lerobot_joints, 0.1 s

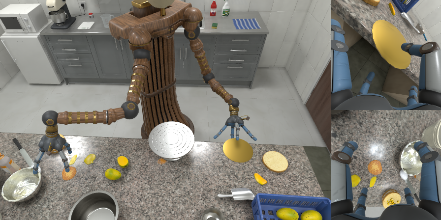R joints 42 73 67 78 -54 -90 49, 285 -1047 1081, 9 -36 -93, -94 -34 4, 195, tips 0 -110 179, 109 0 179, 0 109 179, -109 0 179. L joints 43 20 -64 94 -133 44 -32, 792 -4 855, 63 -64 -45, 32 -32 89, 119, tips 0 71 179, 141 0 162, 0 -68 179, -141 0 162. Torso joints 372. Camera 1240 -949 2132, -56 43 -71, 64 77 -5
{"right_j1.pos": 42.3, "right_j2.pos": 73.1, "right_j3.pos": 66.8, "right_j4.pos": 77.7, "right_j5.pos": -54.3, "right_j6.pos": -89.9, "right_j7.pos": 48.8, "right_grip.pos": 100, "right_thumb_x.pos": 0.0, "right_thumb_y.pos": -109.6, "right_thumb_z.pos": 178.9, "right_index_x.pos": 109.4, "right_index_y.pos": 0.0, "right_index_z.pos": 179.0, "right_middle_x.pos": 0.0, "right_middle_y.pos": 109.4, "right_middle_z.pos": 179.0, "right_ring_x.pos": -109.4, "right_ring_y.pos": 0.0, "right_ring_z.pos": 179.0, "left_j1.pos": 43.0, "left_j2.pos": 19.6, "left_j3.pos": -63.6, "left_j4.pos": 93.9, "left_j5.pos": -133.2, "left_j6.pos": 44.3, "left_j7.pos": -31.7, "left_grip.pos": 61, "left_thumb_x.pos": 0.0, "left_thumb_y.pos": 70.5, "left_thumb_z.pos": 178.7, "left_index_x.pos": 141.2, "left_index_y.pos": 0.0, "left_index_z.pos": 161.8, "left_middle_x.pos": 0.0, "left_middle_y.pos": -67.8, "left_middle_z.pos": 178.9, "left_ring_x.pos": -141.2, "left_ring_y.pos": 0.0, "left_ring_z.pos": 161.8, "t1.pos": 372.2}

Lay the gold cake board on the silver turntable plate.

{"right_j1.pos": 42.3, "right_j2.pos": 73.1, "right_j3.pos": 66.8, "right_j4.pos": 77.7, "right_j5.pos": -54.3, "right_j6.pos": -89.8, "right_j7.pos": 48.8, "right_grip.pos": 100, "right_thumb_x.pos": 0.0, "right_thumb_y.pos": -109.6, "right_thumb_z.pos": 178.9, "right_index_x.pos": 109.4, "right_index_y.pos": 0.0, "right_index_z.pos": 179.0, "right_middle_x.pos": 0.0, "right_middle_y.pos": 109.4, "right_middle_z.pos": 179.0, "right_ring_x.pos": -109.4, "right_ring_y.pos": 0.0, "right_ring_z.pos": 179.0, "left_j1.pos": 44.8, "left_j2.pos": 17.8, "left_j3.pos": -64.3, "left_j4.pos": 92.5, "left_j5.pos": -126.9, "left_j6.pos": 38.9, "left_j7.pos": -39.3, "left_grip.pos": 51, "left_thumb_x.pos": 0.0, "left_thumb_y.pos": 60.9, "left_thumb_z.pos": 178.7, "left_index_x.pos": 145.6, "left_index_y.pos": 0.0, "left_index_z.pos": 157.4, "left_middle_x.pos": 0.0, "left_middle_y.pos": -55.8, "left_middle_z.pos": 178.9, "left_ring_x.pos": -145.6, "left_ring_y.pos": 0.0, "left_ring_z.pos": 157.3, "t1.pos": 372.2}
